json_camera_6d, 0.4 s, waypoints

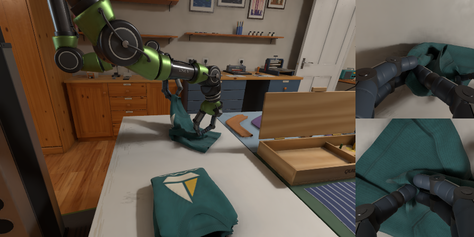R 97 58 743, -35 90 26, -89 -24 -38, 0, tips 0 -6 143, 12 7 145, -12 6 145. L -19 -104 849, 16 94 29, 90 -2 -43, 0, tips 0 5 142, 12 -5 144, -12 -12 146. Base. Camera 362, 3 -93 -37
{"right": {"position": [0.097, 0.058, 0.743], "rotation": [0.283, 0.365, -0.887, -0.893, -0.238, -0.383], "gripper": 0.000, "thumb": [0.000, -0.006, 0.143], "index": [0.012, 0.007, 0.145], "middle": [-0.012, 0.006, 0.145]}, "left": {"position": [-0.019, -0.104, 0.849], "rotation": [0.402, -0.329, 0.855, 0.902, -0.021, -0.432], "gripper": 0.000, "thumb": [0.000, 0.005, 0.142], "index": [0.012, -0.005, 0.144], "middle": [-0.012, -0.012, 0.146]}, "base": [0.000, 0.000, 0.000]}

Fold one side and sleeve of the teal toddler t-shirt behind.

{"right": {"position": [0.093, 0.032, 0.733], "rotation": [0.274, 0.368, -0.889, -0.896, -0.240, -0.375], "gripper": 0.000, "thumb": [0.000, 0.000, 0.140], "index": [0.012, 0.002, 0.143], "middle": [-0.012, 0.002, 0.143]}, "left": {"position": [-0.021, -0.104, 0.851], "rotation": [0.410, -0.328, 0.851, 0.893, -0.044, -0.448], "gripper": 0.000, "thumb": [0.000, 0.000, 0.140], "index": [0.012, -0.002, 0.142], "middle": [-0.012, -0.004, 0.143]}, "base": [0.000, 0.000, 0.000]}
